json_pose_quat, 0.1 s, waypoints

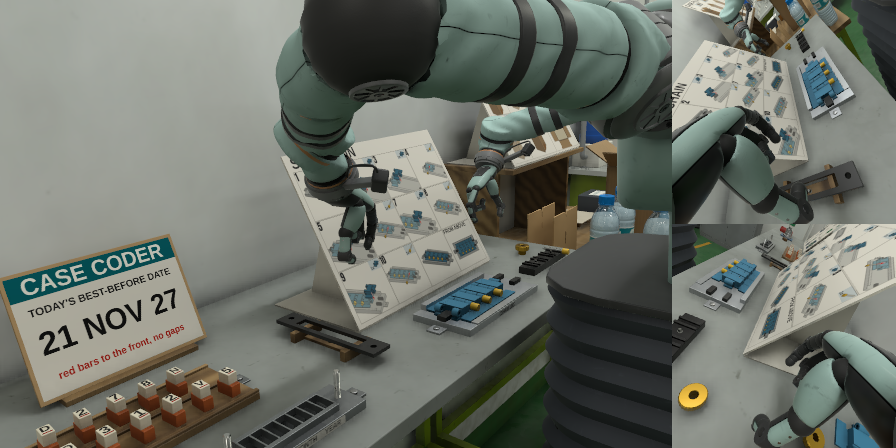R 460 -287 73, -30 8 -95, 26 96 -1, 42, tips 13 2 99, 13 77 100, 5 36 63. L 351 270 152, 0 0 -100, -34 94 -1, 33, tips 13 -8 92, 13 -71 92, 5 -37 62. Base. Camera -141 850 395, 66 -71 -25, -74 -67 -5
{"right": {"position": [0.460, -0.287, 0.073], "rotation": [0.154, -0.132, -0.979, -0.018], "gripper": 0.042, "thumb": [0.013, 0.002, 0.099], "index": [0.013, 0.077, 0.100], "middle": [0.005, 0.036, 0.063]}, "left": {"position": [0.351, 0.270, 0.152], "rotation": [0.002, -0.174, 0.985, -0.002], "gripper": 0.033, "thumb": [0.013, -0.008, 0.092], "index": [0.013, -0.071, 0.092], "middle": [0.005, -0.037, 0.062]}, "base": [0.000, 0.000, 0.000]}

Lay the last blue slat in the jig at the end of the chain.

{"right": {"position": [0.517, -0.290, 0.073], "rotation": [0.162, -0.382, -0.907, -0.068], "middle": [0.005, 0.036, 0.062]}, "left": {"position": [0.351, 0.271, 0.152], "rotation": [0.002, -0.167, 0.986, -0.004], "gripper": 0.034, "thumb": [0.013, -0.008, 0.093]}}
